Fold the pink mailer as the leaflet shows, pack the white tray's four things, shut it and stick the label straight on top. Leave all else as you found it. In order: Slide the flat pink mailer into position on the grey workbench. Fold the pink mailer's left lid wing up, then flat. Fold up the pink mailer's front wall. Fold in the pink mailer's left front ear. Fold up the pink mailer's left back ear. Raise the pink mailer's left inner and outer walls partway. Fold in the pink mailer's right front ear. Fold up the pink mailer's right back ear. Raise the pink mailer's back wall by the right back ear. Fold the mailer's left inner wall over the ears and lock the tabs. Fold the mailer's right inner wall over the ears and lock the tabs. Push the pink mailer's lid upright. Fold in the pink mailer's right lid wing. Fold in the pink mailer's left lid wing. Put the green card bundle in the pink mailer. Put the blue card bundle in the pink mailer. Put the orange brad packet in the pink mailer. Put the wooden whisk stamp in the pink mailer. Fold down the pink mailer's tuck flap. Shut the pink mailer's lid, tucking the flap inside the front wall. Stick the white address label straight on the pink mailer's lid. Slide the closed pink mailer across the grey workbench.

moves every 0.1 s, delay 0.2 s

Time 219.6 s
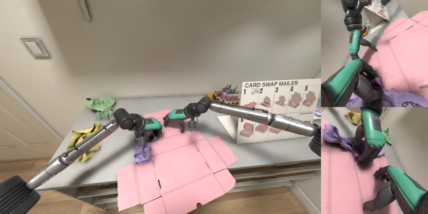C541 R519619343499600500410499543080t516497624i521593625m504591624r488594622l473595607e605552284 L495617328506600504416507446028t513488624i521446626m504446626r487446622l472444609e409586260 E494533

Li500506498m500506499r500505500l500505500
Lt503485499i499505498m500502499
Lt504468494i498512495m500505497
Lt506454486i497519491m501508495
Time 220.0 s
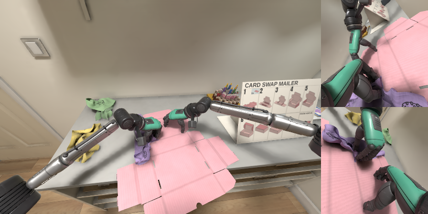C541 R519619343499600500410499543080t516497624i521593625m504591624r488594622l473595607e605552284 L495617328506600504416507446020t513487624i521452625m504452625r487452622l472450609e409586260 E494533

Lt507453482i498522488m501511494
Lt508462483m501511495
hold
L501503501t508461482
